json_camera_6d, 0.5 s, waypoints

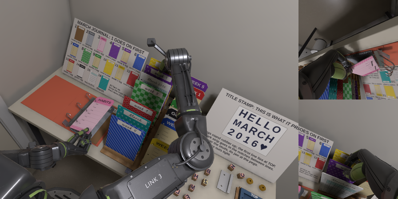R 48 -116 832, -40 45 80, 47 -65 60, 16, tips 15 31 124, 24 62 125, 7 62 125, -10 40 66, -21 39 59. L -269 139 840, 42 -65 63, -18 -74 -64, 0, tips 15 -40 124, 23 -50 125, 7 -51 125, -10 -43 56, -22 -42 51. Base. Camera 824, 19 -61 -77
{"right": {"position": [0.048, -0.116, 0.832], "rotation": [-0.789, -0.613, -0.043, 0.469, -0.647, 0.601], "gripper": 0.016, "thumb": [0.015, 0.031, 0.124], "index": [0.024, 0.062, 0.125], "middle": [0.007, 0.062, 0.125], "ring": [-0.010, 0.040, 0.066], "little": [-0.021, 0.039, 0.059]}, "left": {"position": [-0.269, 0.139, 0.840], "rotation": [-0.890, -0.154, 0.430, -0.182, -0.744, -0.643], "gripper": 0.000, "thumb": [0.015, -0.040, 0.124], "index": [0.023, -0.050, 0.125], "middle": [0.007, -0.051, 0.125], "ring": [-0.010, -0.043, 0.056], "little": [-0.022, -0.042, 0.051]}, "base": [0.000, 0.000, 0.000]}

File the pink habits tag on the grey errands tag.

{"right": {"position": [0.047, -0.113, 0.834], "rotation": [-0.789, -0.613, -0.047, 0.471, -0.651, 0.595], "gripper": 0.004, "thumb": [0.015, 0.038, 0.124], "index": [0.024, 0.057, 0.125], "middle": [0.007, 0.055, 0.125], "ring": [-0.010, 0.040, 0.066], "little": [-0.021, 0.039, 0.059]}, "left": {"position": [-0.271, 0.141, 0.837], "rotation": [-0.889, -0.157, 0.430, -0.181, -0.743, -0.645], "gripper": 0.000, "thumb": [0.015, -0.038, 0.124], "index": [0.023, -0.052, 0.126], "middle": [0.007, -0.053, 0.125], "ring": [-0.010, -0.043, 0.056], "little": [-0.022, -0.042, 0.051]}, "base": [0.000, 0.000, 0.000]}
